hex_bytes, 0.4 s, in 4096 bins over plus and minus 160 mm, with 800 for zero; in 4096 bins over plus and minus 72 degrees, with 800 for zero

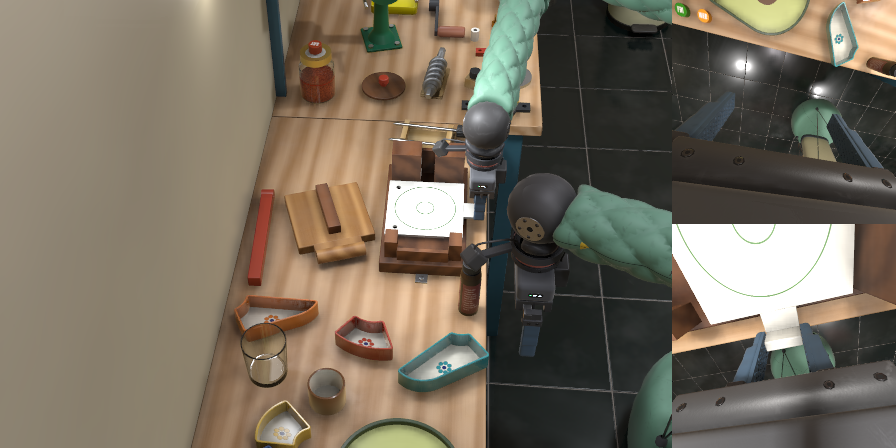R 232 1365 1369, 0 100 0, 11 0 99, 38. L 225 1064 851, 0 100 0, 11 0 99, 110. Base. Camera 1420, -3 72 70, 100 4 0

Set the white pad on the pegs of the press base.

8027FD855800800800B94800800800800800800000800800800
